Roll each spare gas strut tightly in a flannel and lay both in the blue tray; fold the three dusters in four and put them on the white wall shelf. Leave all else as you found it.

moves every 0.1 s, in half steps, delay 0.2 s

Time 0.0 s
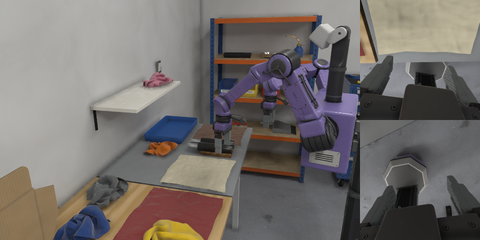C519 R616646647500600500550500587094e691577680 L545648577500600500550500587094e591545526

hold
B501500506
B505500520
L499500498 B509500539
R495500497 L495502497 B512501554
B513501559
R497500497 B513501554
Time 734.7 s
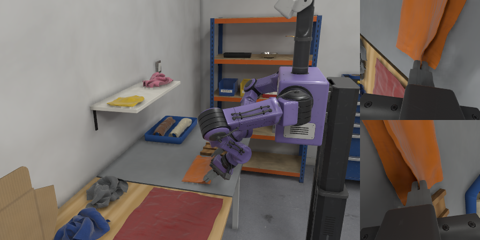C519 R538679618430571513434430528002e602603682 L524679560435571528570570487002e525587488

R500500500
hold
R500500500
R500500500500500500510 L500500500500500500510
R500498500500500500508 L500498500500500500508
hold
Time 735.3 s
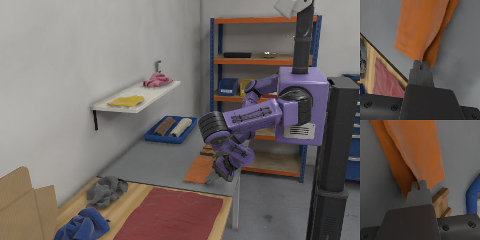C519 R539679618429570514435429528002e602605682 L525679559434569528569571487002e526590488

hold
R500500500500500500508 L500500500500500500508
R500498500 L500498500
hold
hold
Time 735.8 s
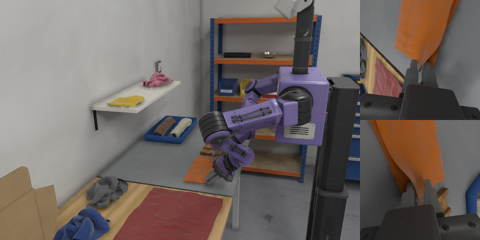C519 R539679618429570513435429528018e602604682 L525679559434569528569571487018e525590488

R502500499
R504498499 L504498499
R511498497 L508496498
R519494494 L515496493
R527494492 L519494492
R531492491 L524492491
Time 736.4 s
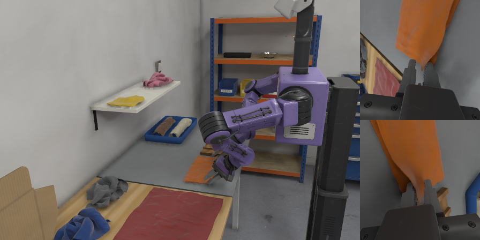C519 R540679617429570513435429528018e602604682 L525679559434569528569571487018e526589488

R533490490 L524490489
R533486490 L526486488
R530478489499500496500 L521480487499500496500
R524470491497500490500 L519472486497500490500
R518460490495498483500 L512464486495500483500
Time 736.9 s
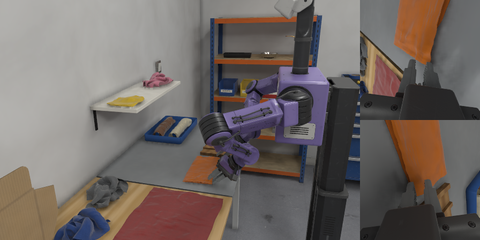C519 R546677616429570513435429528018e604605682 L530677557434569528569571487018e526590486

R514454492494498479500 L510458484494502479500
R510458493494498481500 L507462488494502481500
R507474496 L506476492
hold
hold
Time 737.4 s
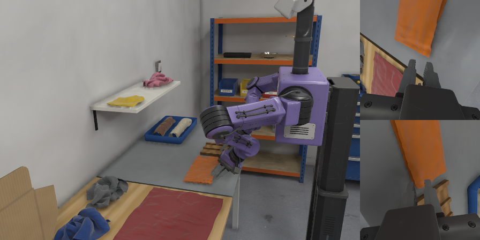C519 R550669614437577510428437529018e606600685 L533670554442577526576563484018e527581481

hold
R493496496492512494508 L490496495
R486492494483524491516e489504493 L483494491501500498500
R478490490477532486500e483504493 L475490487
R478490490474536485508 L474492485503500495500
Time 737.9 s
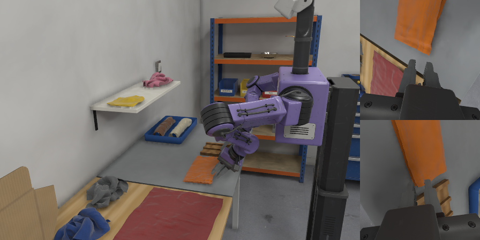C519 R550668613440579510426440531020e605599685 L533668554444578526578561484018e527579480

R476488490474536485500 L474490485
R478488490474536485508 L475490487503502495500
R478490488474536485500 L475490487
R477492486474536485504 L473490487
R474494485479538486500 L473490487501500498500
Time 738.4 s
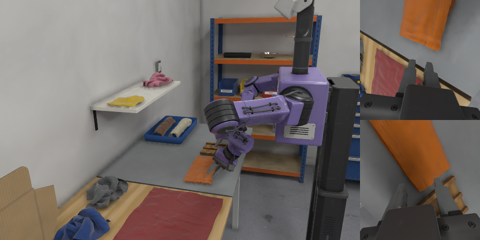C519 R545665611451586509432455558050e601599683 L528666551446580527579559484018e530575473

R472498483483540484505e464506478 L474490489
R469502482485542486500e458508471 L476490490
R469506480487542485504e457510469 L476490490
R469506480487542485500e457508467 L474488491
R469506480487542485504e459504469 L475488493
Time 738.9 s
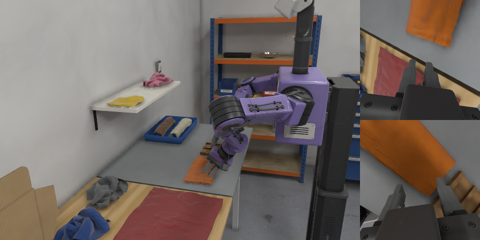C519 R540665608463593508448473581059e595599679 L522664548447580528580558485018e532571468

R468504478487542485500e461504468 L475488493
R470506478487542485505e465506469 L477490492
R470506478487542485500 L476490490
R470506478487542485504 L476490490
R468504478487542485500 L474490491
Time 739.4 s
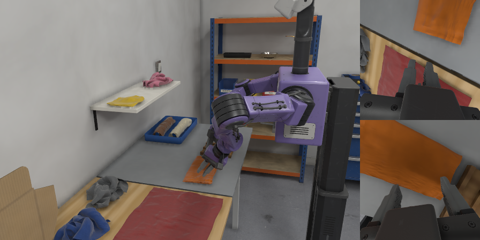C519 R533666604476597508474485595072e586601673 L517662547447580528580558485018e535568465

R470506478487542485504 L475488493e511494482
R470510478487542485500 L475486493
R471516480488540487500e478512469 L472482492501500502500
R473526481490536488500e482518470 L466476491502498506500
R476536484492530488500e484522467 L462470491503498511500
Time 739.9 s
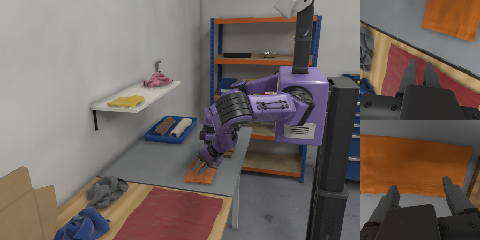C519 R527667599489599504503496600080e579601666 L512660545447580528580558485018e537566462

R481544487495526489500e489524470 L458466494505498515500
R485546492495522491500 L460464493505498515500
R490544495498516494500 L467468493504498513500
R493540496499508496500 L474472495
R495534497 L482478497502498506500
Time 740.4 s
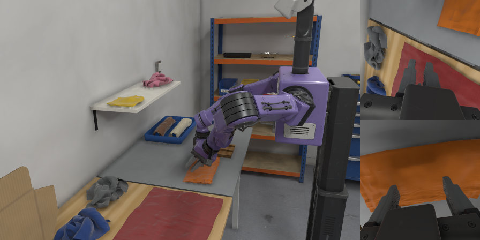C519 R522675596499600500526500597080e576605659 L504654543441576529576564487018e540565458

R499530498 L485482498
R500528500 L487484498501500504500
R501526502e507518496 L489486497501500504500
R500518500e505514496
hold
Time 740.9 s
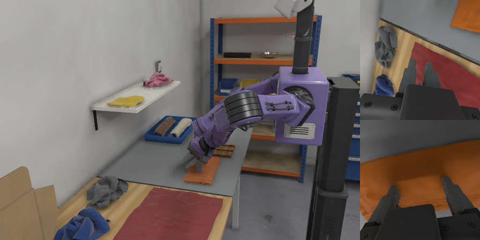C519 R521682595501600500529500596080e575608656 L499649543438572530573567489018e542564456

hold
hold
L498500501
hold
R502510501500500500493
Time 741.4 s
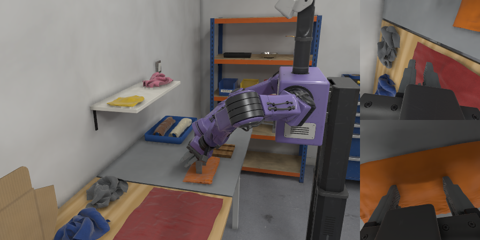C519 R521683595500600500529500596080e576609656 L499648542437571530572569489018e542564455

hold
hold
hold
R501510502499500498493
hold
hold
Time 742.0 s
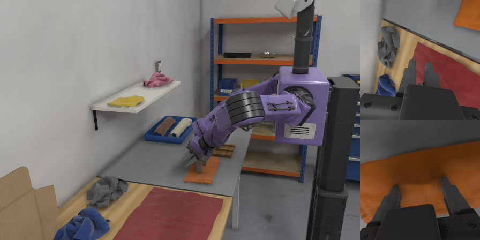C519 R521683595500600500529500596073e576609656 L499648542437571530572569489018e543564455

hold
R501510502500500500493
hold
hold
hold
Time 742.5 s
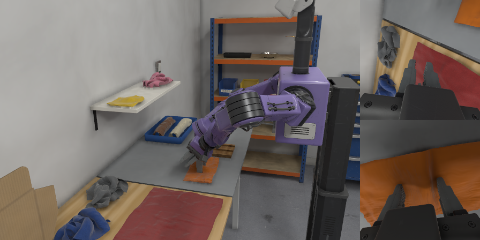C519 R521683595500600500529500596060e575609656 L499648542437571530572569489018e543564455

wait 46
R502510501500500500492
hold
hold
hold
R501510502499500498492
hold
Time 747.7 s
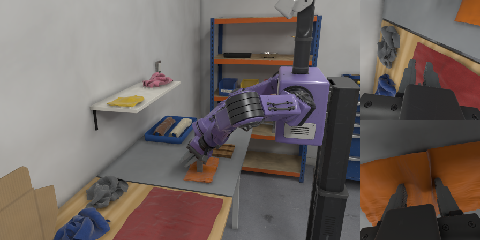C519 R521683595500600500529500596052e576609656 L499648542437571530572569489018e543564455

hold
hold
R501510502500500500492
hold
hold
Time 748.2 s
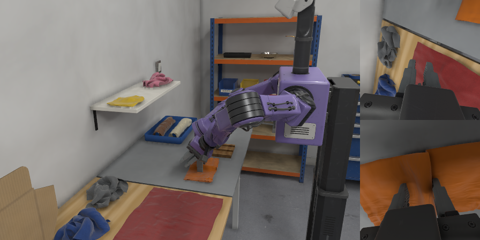C519 R521683595500600500529500596044e576609656 L499648542437571530572569489018e543564455

hold
R502510501500500500492
hold
hold
hold
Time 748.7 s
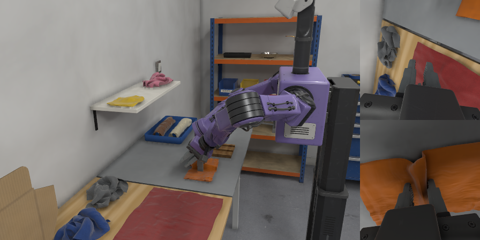C519 R521683595500600500529500596029e576609656 L499648542437571530572569489018e543564455

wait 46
R502510501499500498491
hold
hold
hold
R501510502500500500492
hold
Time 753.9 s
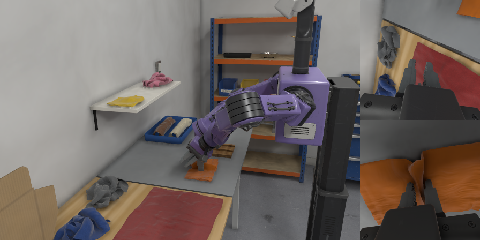C519 R521683595500600500529500596020e576609656 L499648542437571530572569489018e543564455

hold
hold
R501510502499500498496
hold
R501510502500500500497
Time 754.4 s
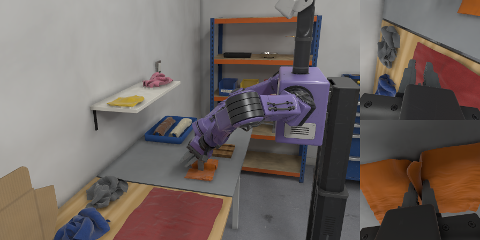C519 R521683595500600500529501596007e576609656 L499648542437571530572569489018e543564455

hold
hold
hold
R501508502
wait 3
R501490502 L496496501
R501474502 L492490502501500502500
R500458500e497482509 L490486503
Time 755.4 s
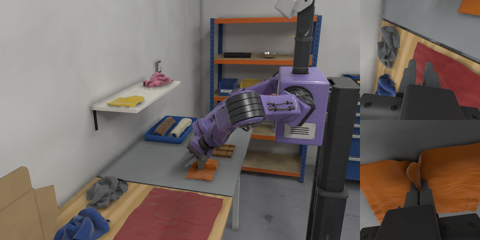C519 R521683595500600499529501596007e576609656 L499648542437571530572569489018e543564455

R502448499e497480509 L490484503
R502444499e497478509 L490484503501500502500
R500440500500498500500e495474510 L489482503
R496434501500494500500e493468511 L486476502500500506500
R496428501501490502500e493464511 L484470503500498508500
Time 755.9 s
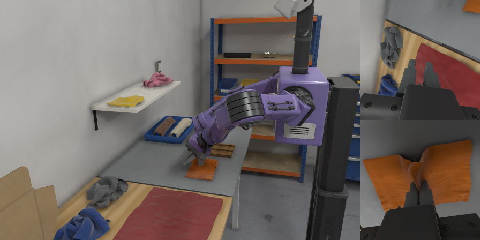C519 R521676595500600499529501596007e575605658 L497645543436571530571569489018e543563455

R496420501501486502500e493460511 L484466501501498510500
R498416501503484503500e493458511 L482464501501498510500
R497412503503484503500e495458512 L480462502501498510500
R497412505503484503500e495456510 L480460502501500510500
R495412512505478503500e494452508 L480458502499502511500
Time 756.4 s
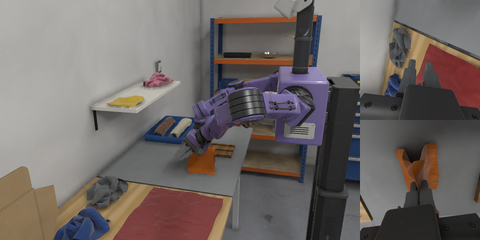C519 R520660596498600500523501597007e574598661 L494639543432567530568573490018e544561454

R494412516509472503500e494448506 L480456504496504514500
R494412521514466506500e495450506 L478456504494506514500
R494412523514464506500e498448507 L479456506494506516500
R493412525516464506500e500452506 L479456506494506514500
R491412526516464506500e499452504 L479456506494506514500
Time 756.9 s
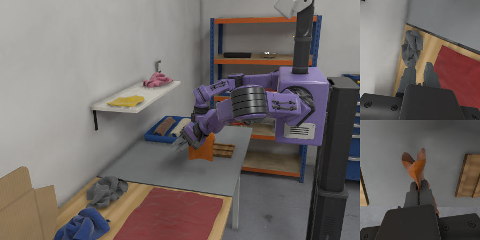C519 R519641598495600504506496600007e573588663 L489630544427561530561578488018e545559454

R491412526516466506500e501454502 L479456506494506514500
R489414526514466506500 L479456506496506514500
R487414527514466504500 L479454506498506513500
R483414528516466504500e501454498 L478454509502506512500
R482416529517468501500e501458496 L478452509503506511500
